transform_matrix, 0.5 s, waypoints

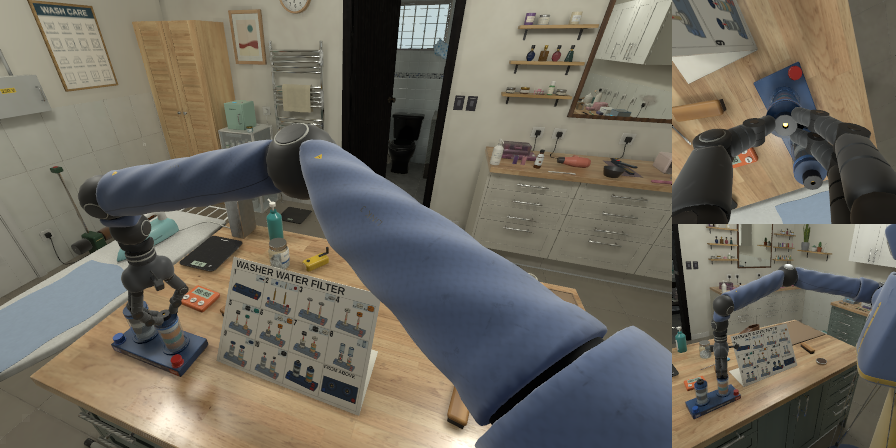R 824 273 160, 0 1 -100, -47 88 1, 18, tips 0 -22 175, 15 19 177, -15 19 177. Base. Camera 145 -24 780, 83 -22 -51, -25 -97 0
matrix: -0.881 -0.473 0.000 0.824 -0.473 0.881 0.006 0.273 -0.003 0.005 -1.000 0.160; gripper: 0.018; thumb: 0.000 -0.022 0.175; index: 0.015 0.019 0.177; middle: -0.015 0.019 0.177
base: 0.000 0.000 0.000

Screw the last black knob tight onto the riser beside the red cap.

matrix: -0.889 -0.459 0.001 0.825 -0.459 0.888 0.007 0.275 -0.004 0.006 -1.000 0.160; gripper: 0.033; thumb: 0.000 -0.030 0.176; index: 0.015 0.027 0.177; middle: -0.015 0.027 0.177
